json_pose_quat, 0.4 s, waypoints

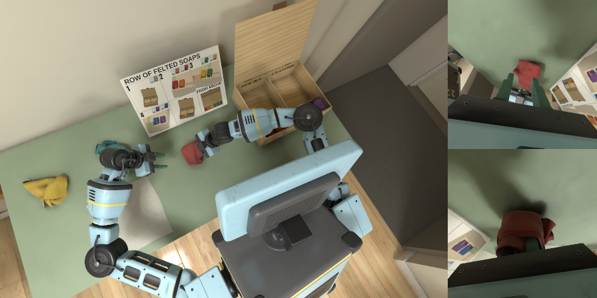R 546 57 867, 16 52 -84, -98 -2 -20, 13. L 542 204 958, -14 -59 -79, 97 -23 0, 36. Base. Camera 268 181 1868, 21 -23 -95, -49 -87 10
{"right": {"position": [0.546, 0.057, 0.867], "rotation": [0.254, -0.705, 0.651, 0.122], "gripper": 0.013}, "left": {"position": [0.542, 0.204, 0.958], "rotation": [0.201, 0.743, 0.587, -0.252], "gripper": 0.036}, "base": [0.000, 0.000, 0.000]}

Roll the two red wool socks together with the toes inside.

{"right": {"position": [0.548, 0.060, 0.865], "rotation": [0.236, -0.730, 0.633, 0.104], "gripper": 0.010}, "left": {"rotation": [0.201, 0.743, 0.587, -0.251]}}
